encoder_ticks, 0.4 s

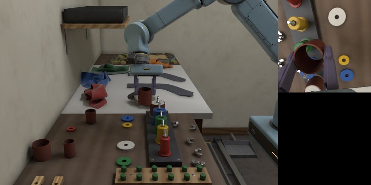R joints 5 37 3 86 9 71 53, 629 62 164, 1 45 -89, 100 -1 1, 43. Torso joints 467. Base. Camera 635 910 444, -1 -95 -32, -100 1 0
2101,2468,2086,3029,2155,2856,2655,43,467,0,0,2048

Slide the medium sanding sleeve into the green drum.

2125,2442,2129,3122,2109,2867,2508,33,467,0,0,2048
